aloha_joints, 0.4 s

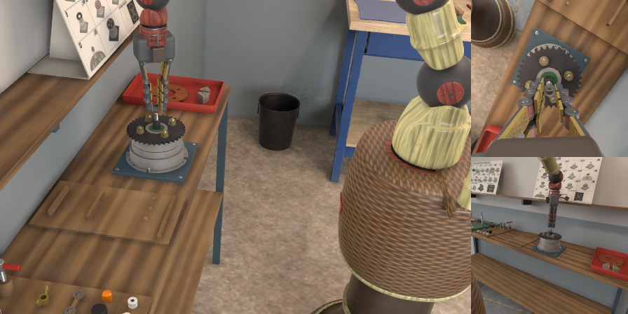R joints 4 28 24 71 2 58 -124, 690 -12 175, 0 0 -100, 87 49 0, 18. Torso joints 246. Base. Camera 373 1166 800, 7 -84 -54, -99 -12 6
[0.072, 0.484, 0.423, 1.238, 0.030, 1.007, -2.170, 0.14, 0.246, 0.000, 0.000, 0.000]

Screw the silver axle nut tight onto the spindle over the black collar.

[0.072, 0.490, 0.428, 1.239, 0.031, 0.996, -2.170, 0.10, 0.246, 0.000, 0.000, 0.000]
